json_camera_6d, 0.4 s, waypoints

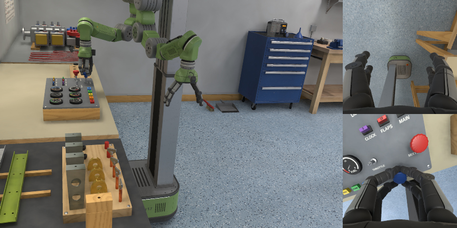R -473 -227 1856, -9 92 37, 7 -37 93, 0, tips 19 -6 145, 18 7 145, -18 10 146, -18 -11 146. L 51 -51 1425, -9 92 37, -96 2 -28, 126, tips 18 74 147, 18 -74 147, -18 -74 147, -18 74 147. Base. Camera 647, 9 -92 -37
{"right": {"position": [-0.473, -0.227, 1.856], "rotation": [-0.994, -0.105, 0.029, 0.065, -0.368, 0.927], "gripper": 0.000, "thumb": [0.019, -0.006, 0.145], "index": [0.018, 0.007, 0.145], "middle": [-0.018, 0.010, 0.146], "ring": [-0.018, -0.011, 0.146]}, "left": {"position": [0.051, -0.051, 1.425], "rotation": [0.267, 0.382, -0.885, -0.959, 0.018, -0.281], "gripper": 0.126, "thumb": [0.018, 0.074, 0.147], "index": [0.018, -0.074, 0.147], "middle": [-0.018, -0.074, 0.147], "ring": [-0.018, 0.074, 0.147]}, "base": [0.000, 0.000, 0.000]}

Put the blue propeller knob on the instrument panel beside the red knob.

{"right": {"position": [-0.473, -0.225, 1.857], "rotation": [-0.994, -0.105, 0.028, 0.065, -0.368, 0.928], "gripper": 0.000, "thumb": [0.018, 0.002, 0.141], "index": [0.018, -0.005, 0.138], "middle": [-0.018, -0.004, 0.140], "ring": [-0.018, 0.004, 0.139]}, "left": {"position": [0.051, -0.051, 1.425], "rotation": [0.267, 0.381, -0.885, -0.959, 0.017, -0.282], "gripper": 0.126, "thumb": [0.018, 0.074, 0.147], "index": [0.018, -0.074, 0.147], "middle": [-0.018, -0.074, 0.147], "ring": [-0.018, 0.074, 0.147]}, "base": [0.000, 0.000, 0.000]}
